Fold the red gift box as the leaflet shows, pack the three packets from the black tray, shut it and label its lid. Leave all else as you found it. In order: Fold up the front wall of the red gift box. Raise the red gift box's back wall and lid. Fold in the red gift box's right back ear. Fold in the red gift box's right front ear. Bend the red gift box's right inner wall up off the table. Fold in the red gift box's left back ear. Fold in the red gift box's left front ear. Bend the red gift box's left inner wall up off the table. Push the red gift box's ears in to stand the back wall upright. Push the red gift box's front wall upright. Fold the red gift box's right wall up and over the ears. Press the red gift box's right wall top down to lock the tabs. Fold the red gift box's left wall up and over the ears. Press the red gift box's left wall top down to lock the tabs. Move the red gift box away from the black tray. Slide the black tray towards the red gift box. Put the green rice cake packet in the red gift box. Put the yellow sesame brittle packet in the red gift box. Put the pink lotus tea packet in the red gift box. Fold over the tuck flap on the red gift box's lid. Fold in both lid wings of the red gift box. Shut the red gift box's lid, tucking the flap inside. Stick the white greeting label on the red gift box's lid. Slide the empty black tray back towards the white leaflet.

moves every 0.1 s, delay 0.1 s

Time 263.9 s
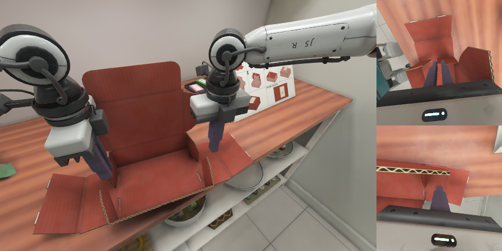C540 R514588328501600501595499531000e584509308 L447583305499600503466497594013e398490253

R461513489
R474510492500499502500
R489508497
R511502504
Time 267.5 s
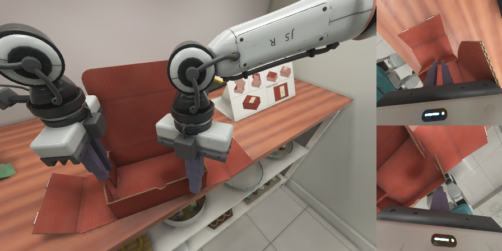C540 R500587297506599487591490460000e568499307 L446583304499600504489496599014e395492252

R501501500 L501515491495501499500
R509500494
R519499490500499500500
R531497500501493501500
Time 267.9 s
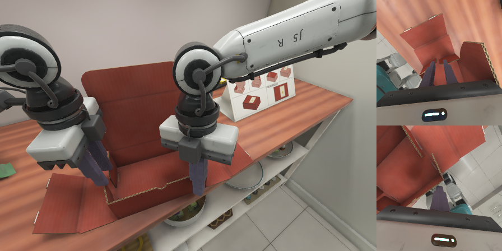C540 R503587295505599487591490460000e570499307 L446583303500600504489496599027e395492251

R541497515501487502500e545509489
R543497526502484502500e546513487
R540497531502483501500e541517487
R534498537502482501500e531518490
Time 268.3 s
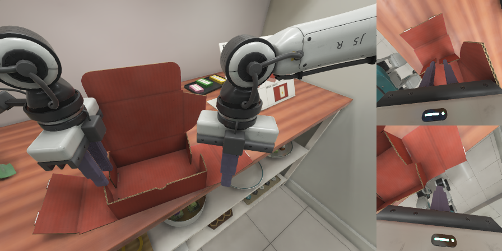C540 R520586302504600491597494478000e588503303 L446583303500600504489496599027e394492252

R528498543502482501500e523516493
R526499545502483501500e517514495
R526499546503483501500e514512495
R525500546503483501500
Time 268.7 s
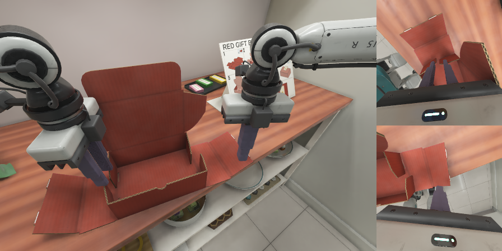C540 R531584318503600494600497501000e600510299 L446583303500600504489497599027e394492252

R523505544503483501500
R515521537503483501500
R507533527503484501500
R502525515502490501500
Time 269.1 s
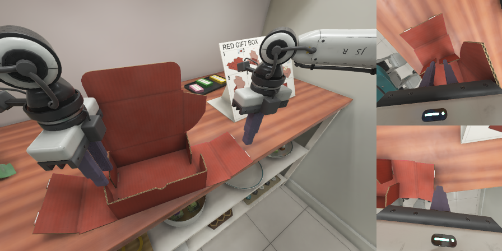C540 R541590337501600499595500530000e604516298 L446583303500600504489497599027e394492252

hold
hold
hold
R491487495
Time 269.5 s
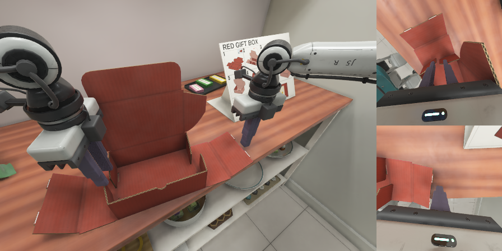C540 R541594339500600500594500535000e604519299 L446583303500600504489497599027e395492252

R482475489e491484501
R471481484
R464495481
R461502480
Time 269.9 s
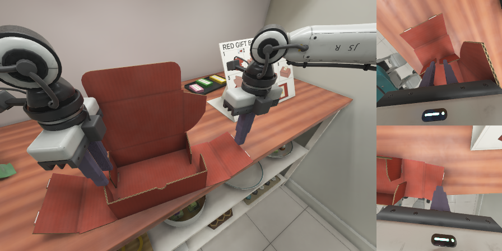C540 R534587334500600501594500535000e600514300 L446583303500600504489496599027e395492252

R460503480e472488513
R459504480e469489513
R460506481e467490512
R460511483
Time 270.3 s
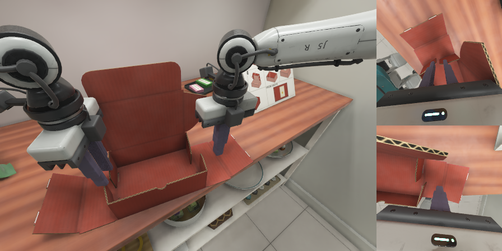C540 R514588324501600501594499535000e588509306 L446583303500600503489497599027e395492252

R463514486
R477510493
R495502500
R516493509
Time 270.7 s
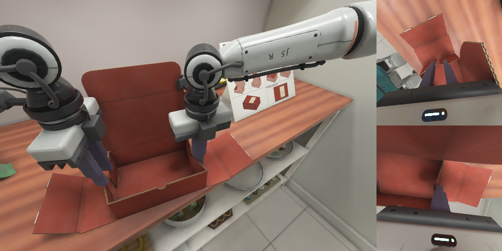C540 R502592319501600501594499535000e574508311 L446583303500600503489497599027e395492252

R533487517
R541488521e537504486
R542491523e534505485
R542494524e531508486
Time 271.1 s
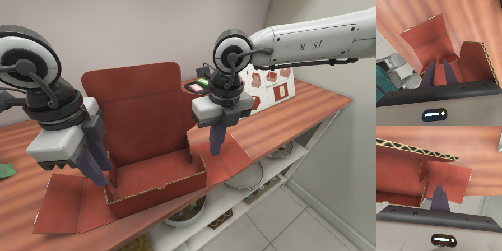C540 R516587326500600500594500535000e586509307 L446583303500600504489497599027e394492252

R542496524e528509486
R542497523
R539501522
R528518517
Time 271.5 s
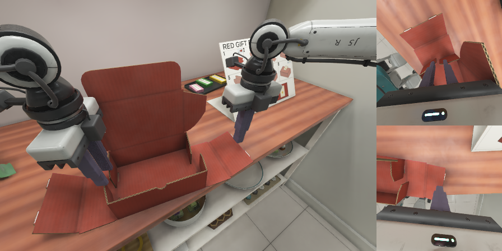C540 R535585335499600500594501535000e600513300 L446583303500600504489497599027e394492252

R516533510
R507525505
R501509502
hold
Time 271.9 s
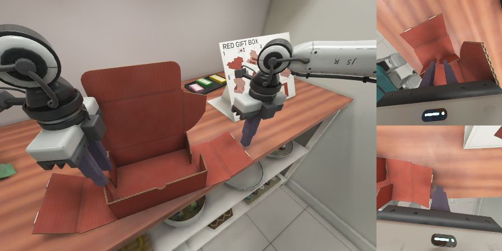C540 R541594339500600500594500535000e604519299 L446583303500600503489497599027e394492251

hold
R498506500
R496509499
R493506498
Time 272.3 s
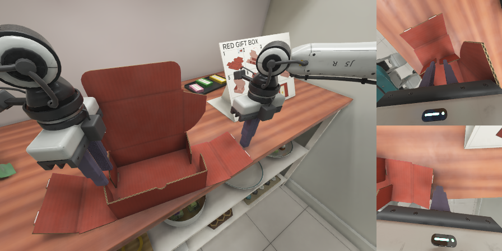C540 R541595339500600500594500535000e604519299 L446583303500600503489497599027e394492252

R488497497e492492504
R482484495
R476475492
R469476489
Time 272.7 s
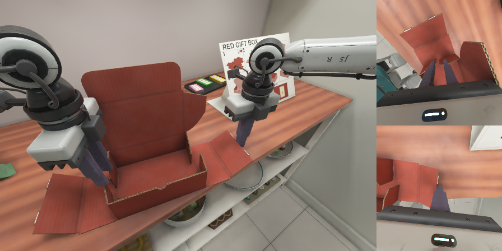C540 R535591337501600501594499535000e601517301 L446583303500600503489497599027e394492252

R465482488
R469489490
R476491493e483489505
R481490495
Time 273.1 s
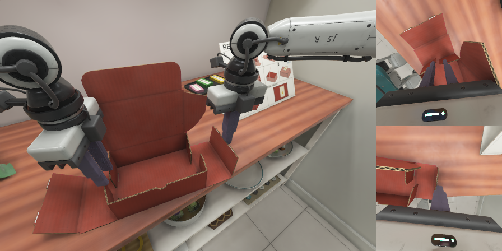C540 R522584332501600500594499535000e592511305 L446583303500600504489497599027e395492252

R484489496
R491493498
hold
R499500501
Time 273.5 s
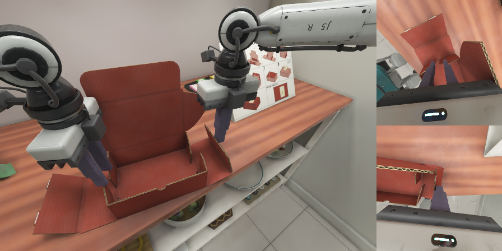C540 R517580330501600500594499535000e587507305 L446583303500600503489497599028e395492252

hold
hold
R504509503 L500515497496501500496
R510516505 L500515498
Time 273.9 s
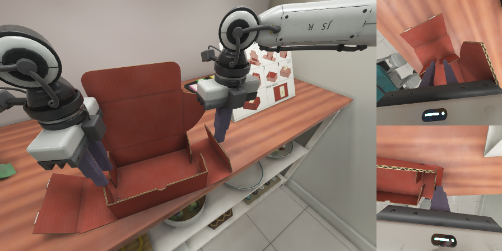C540 R517580330500600501594500535000e588507305 L446583303500600503489497599028e395492252

R510518505
R507514504
R501503502
R495491499
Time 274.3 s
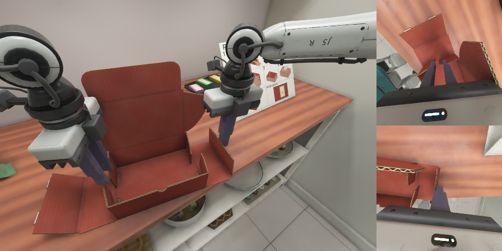C540 R521586331500600500594500535000e591511305 L446583303500600503489497599024e395492252

R490485497
R488485497
R491491498e492491500
hold
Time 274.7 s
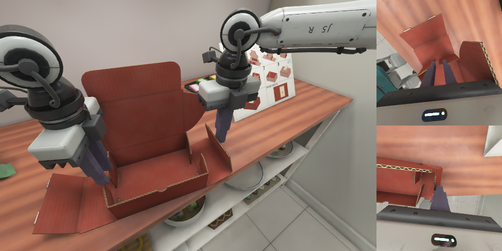C540 R517580330500600500594499535000e588508306 L446583303500600503489497599024e395492252

hold
hold
R499502501496500511500
R499503501491500522500
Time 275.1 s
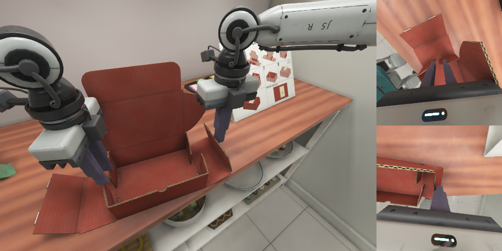C540 R517580330498600500593502536000e587507305 L446583303500600503489497599024e395492252

R499504501489500528500
R498504501489500529500
R497504500489500530500
R497504500489500530500
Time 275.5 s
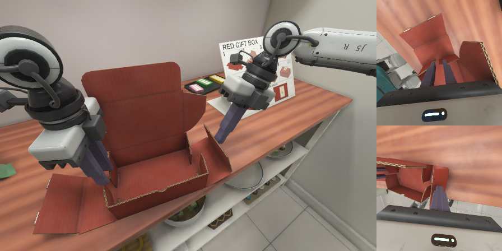C540 R516581330458589484583545532000e605522299 L446583303500600503489497599024e395492252

R497503500489500528500
R498503500490500524540e512519489
R500505502494500517540
R501508502497500510540
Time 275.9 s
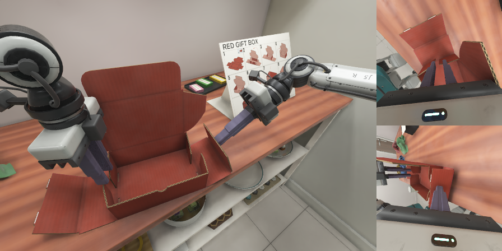C540 R516582329427563472559578522000e614533293 L446583303500600503489497599024e395492252

R500509502497500506540e503517499
R502509502497500506540e502528498 Le501506508
R504511502498500505540e502533495
R503512502498500504528e500533496
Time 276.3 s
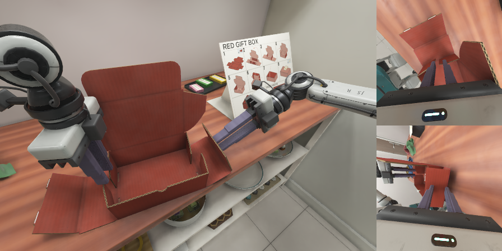C540 R517585330421553470549585519047e616542291 L446583303500600503490497599024e395492252

R501512502498500505500e498533496
R498508500497500507500e497535494
R494504499496500509500e494536494
R489502497496500509500e493533494
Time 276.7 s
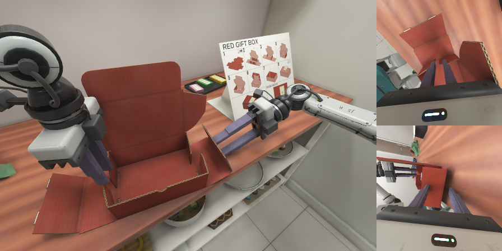C540 R517589330416544468541590516064e615557289 L446583303500600503490497599024e395492252

R488500497497501507486e494525495
R491497498499500501500
R492495498502500494500
R490490497504500490500
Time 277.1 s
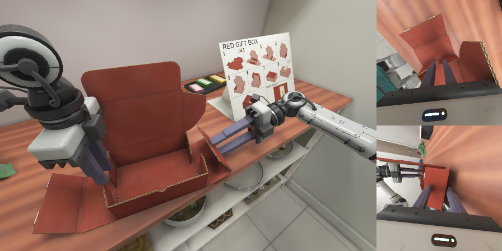C540 R514588329414538467536592513050e612567288 L446583303500600503489497599024e395492252

R489488497504500489500
R492493498502500493500
R496498500
R498501501500500500500
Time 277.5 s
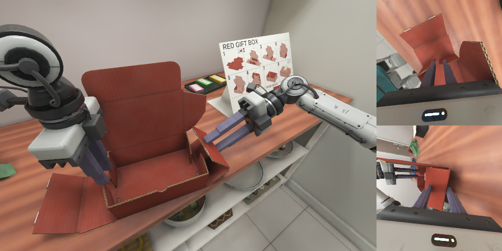C540 R511584327419550470547586518051e612563291 L446583303500600503489497599024e395492252

R499501501
R497500500500500499500
R490495498502500495500
R482491495504500491500
R477491493504500488500
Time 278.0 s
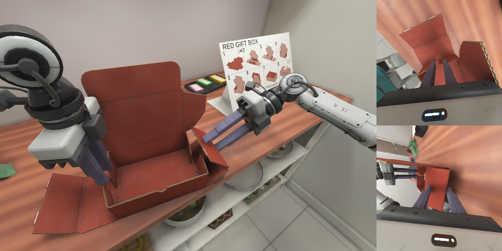C540 R509583327421554470550584519051e611562292 L446583303500600503489497599024e395492252

R476496492505500485500
R477502492506500482500
R481506493507500479500
R488508496509499476500
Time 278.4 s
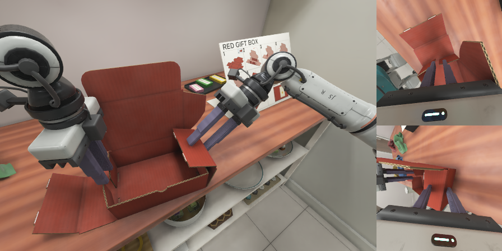C540 R501580324433570475565572524051e602559302 L446583303500600503490497599024e395492252

R493508498510499472500
R496508500511500470500
R499507501511500471494e455467522
R503507502509500474500e463462515
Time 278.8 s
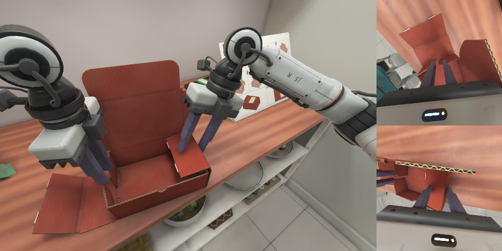C540 R497582322465593487587537533050e583549315 L446583303500600503489497599024e395492252

R505508503507500479500e471464508
R503517502504500488500e485480503
R502525502501500496493e499499500
R502530502 Le502504507
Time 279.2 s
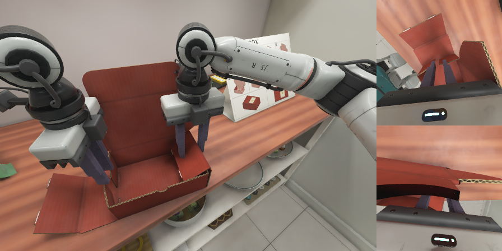C540 R498586323500600500594500535044e571536319 L447583304500600504490496599024e395492252

R504533502499500499462
R504522502
R503513501
R501510501
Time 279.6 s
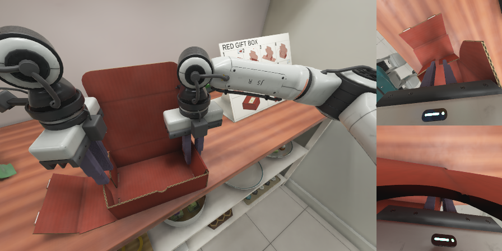C540 R498594323501600501594499535018e572538319 L446583304500600504489496599024e395492252

R502509501
hold
R501509501
hold
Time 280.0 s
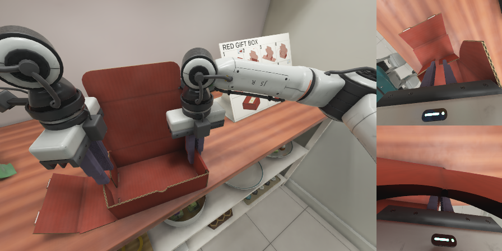C540 R500595324500600500593500535009e574539319 L446583304500600504490496599024e395492252

hold
hold
hold
hold
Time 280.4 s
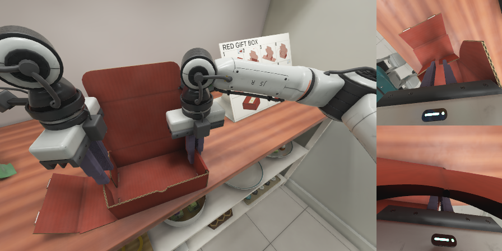C540 R500595324500600501593500535008e573539319 L446583304500600504490496599024e395492252

hold
hold
hold
L499498496
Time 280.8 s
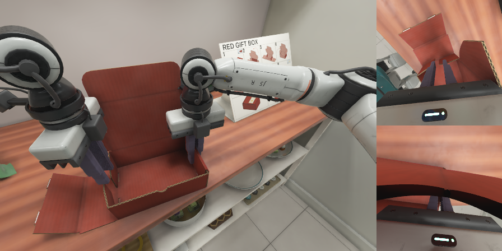C540 R500595324500600501593500535008e573539319 L446583304500600504490496599024e395492252

L502482495496501499476
L518477498505505495500
L534481500514509492500e496491484
L542488502518511490500e497491485
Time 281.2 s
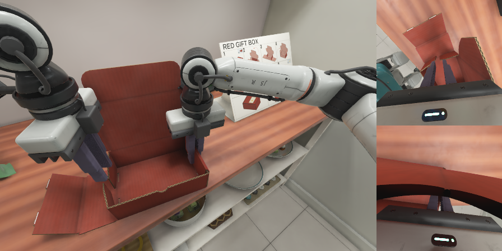C540 R500594323500600501593500536008e574538318 L450577302503600506493495600024e394490249

L543491504519511489500e497494488
L542495507519511489500e500496493
L543499510519511490500
L542503514519511490500
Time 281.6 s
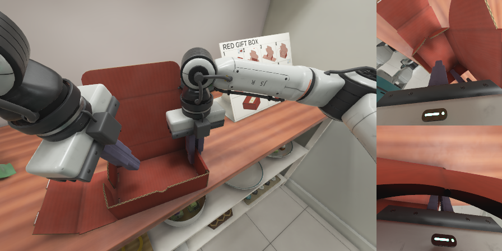C540 R500594323500600501593499536008e574539318 L468572303520593532506466594000e394487244

L541505516518511489500
L537506513516511490500
L533506511515510491500e501517524
L534505512512508493500e497530533
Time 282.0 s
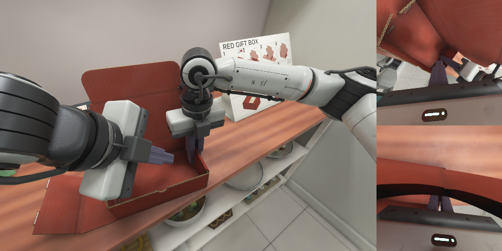C540 R500594323500600501593499536008e574538318 L486574309540577550514441579000e400485248

L538504515507504495500e512525536
R501508501499501500509 L534505514504501498500e521514529
L519507508
L506509503
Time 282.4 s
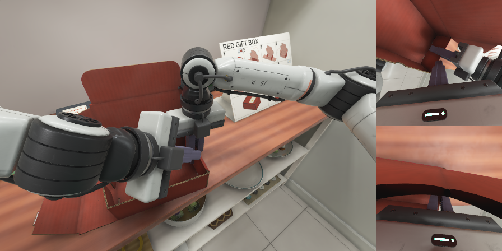C540 R500594323500600501593500536008e574538318 L502576314549567556515431570000e404494262

L500510501
R501507500499500500507 L499510501
R501509500 L498512501
R501511500 L497515500
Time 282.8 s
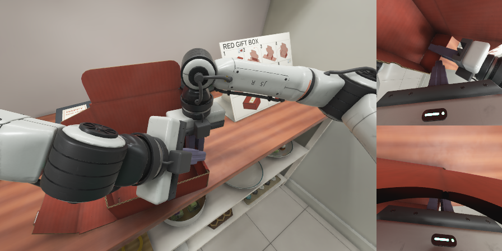C540 R500595324500600501594500535009e574539318 L504578314549566557515430569000e405498265

R501512500 L497518500498500501500
R501511500 L497520500
L497521500
L497522500
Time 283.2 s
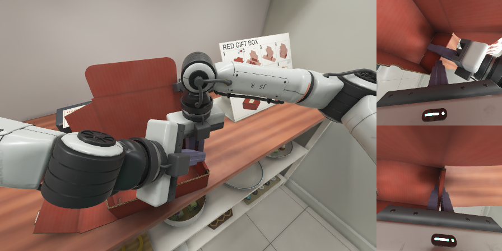C540 R500596324500600501593500536009e574540319 L504579315551564557514428568000e403501267

hold
L497520500
L497516500
hold
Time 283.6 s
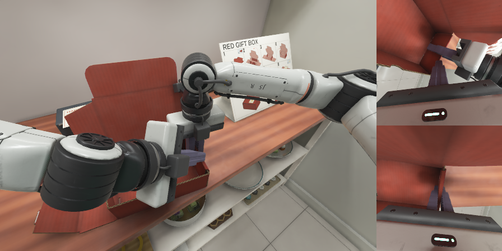C540 R500597324500600501593499535010e574540319 L504579315551563558513427568000e402502267

L497519500
R501508500499500500510 L497521500
R501508500499500500506 L497522500
hold
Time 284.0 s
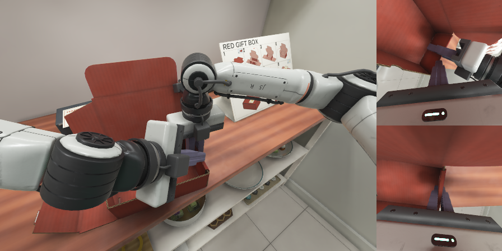C540 R500597324500600501594499535009e574540319 L503579315551564558514428568000e402502267

hold
R500500502 L497519500
R500494502 L498513501e510492502
R500493501 L498509501e511488499
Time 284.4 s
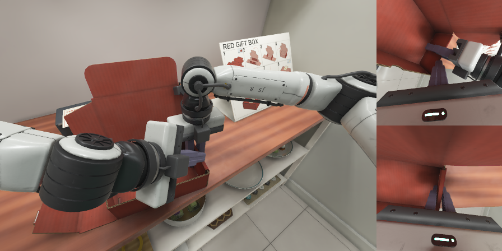C540 R500598323501600500594499535015e574540319 L503579314551563558513428568000e402502267

L499506501e508491499
R500500501 L499505501
L499505501
hold
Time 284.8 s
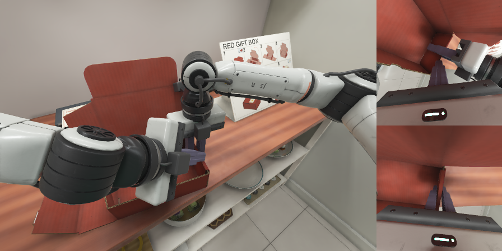C540 R500596323500600500594500535015e574539318 L503578314550566556515430570000e404499265

hold
hold
hold
R500502500
hold
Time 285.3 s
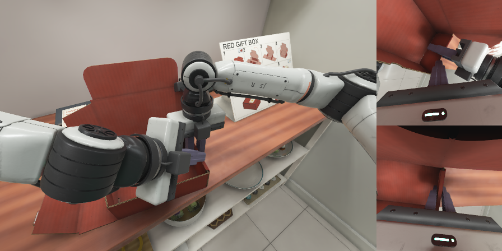C540 R500596323500600500594500535015e574539318 L503579314550566556515430570000e405498265

R501501500
hold
hold
L498509501
L498514500
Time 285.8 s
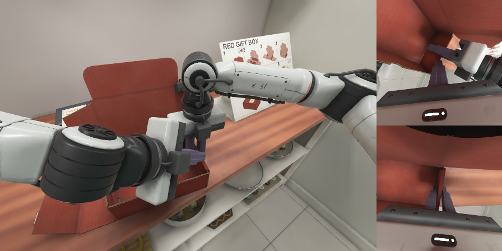C540 R500596323500600500594500535015e574539318 L503579314550566556515430570000e405498265

L497517500
L497520500
L497520500
L496520500
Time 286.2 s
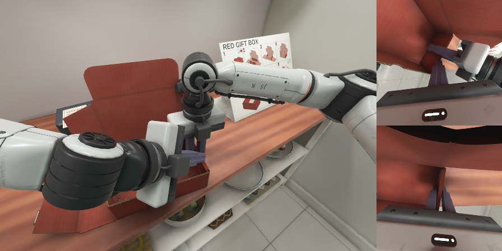C540 R500596323500600500594500535015e574540319 L504579315551564557514428568000e403501267

hold
L497519500
L497514500
L498509500
